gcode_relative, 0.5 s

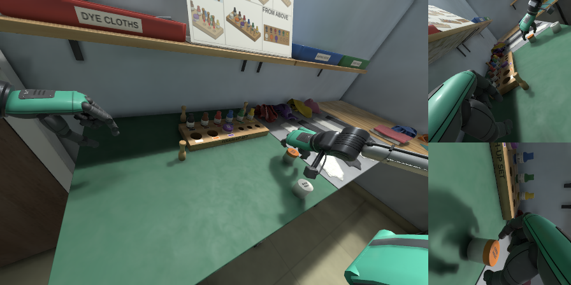R 448 -554 792, 15 -63 -76, 97 24 -1, 39, tips 15 9 124, 15 84 125, 6 43 74, -10 40 66, -21 39 59. L 580 35 867, 5 -43 -90, -11 89 -43, 21, tips 15 -22 124, 15 -71 125, 6 -44 75, -10 -40 66, -22 -39 59. Base. Head -28 20. Camera 245 -44 1108, 65 -44 -62, -44 -88 17

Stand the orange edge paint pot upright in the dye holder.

T1 G91 G1 X0.2 Y0.5 Z-7.7 A0.4 B-0.2 C-0.5 S39.5
T2 G91 G1 X0.0 Y0.0 Z0.0 A0.0 B0.0 C0.0 S20.8
